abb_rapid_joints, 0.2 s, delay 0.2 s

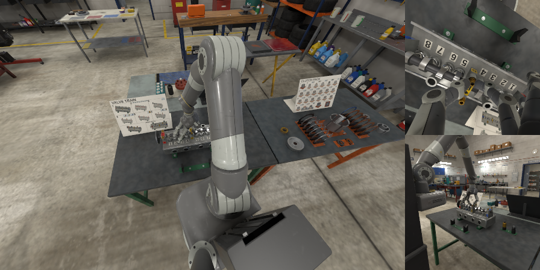R joints 19 34 15 115 -25 39 -103, 546 -55 203, 0 0 -100, -17 99 0, 8, tips 0 -17 176, 30 117 163, 0 14 178, -30 117 163. Torso joints 901. Base. Head -26 55. Camera 5 125 960, 52 -25 -82, -44 -90 0
MoveAbsJ [18.8,33.9,14.8,114.6,-25.3,38.5,-103.2], vmax, fine, tool0;
g_MoveTo 8.1;
Set_thumb [0.0,-17.0,175.6];
Set_index [30.3,116.6,163.4];
Set_middle [0.0,14.4,177.8];
Set_ring [-30.3,116.8,163.2];
Set_torso [901.4];
Set_base [0.0,0.0,0.0];
Set_head [-26.3,54.8];

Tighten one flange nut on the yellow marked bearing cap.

MoveAbsJ [8.7,33.1,2.5,114.4,-12.2,37.7,-60.1], vmax, fine, tool0;
g_MoveTo 0.0;
Set_thumb [0.0,-9.6,173.1];
Set_index [30.3,103.8,172.0];
Set_middle [0.0,3.3,173.8];
Set_ring [-30.3,104.0,171.8];
Set_head [-26.2,54.9];
